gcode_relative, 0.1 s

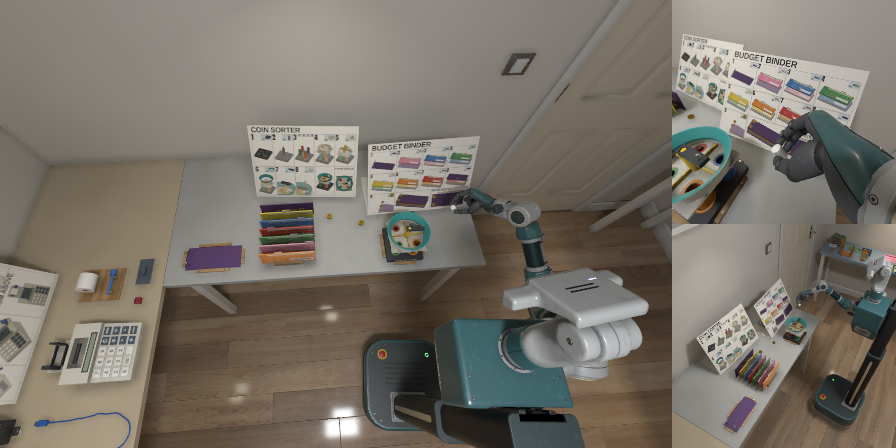R 558 -74 179, 0 57 -82, 97 20 14, 13, tips 15 34 124, 23 63 125, 6 61 125, -10 42 58, -22 41 53. Base. Camera -12 359 1151, 45 0 -89, 1 -100 1

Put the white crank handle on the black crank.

G91 G1 X-5.0 Y8.3 Z3.4 A3.9 B0.6 C-0.1 S0.0
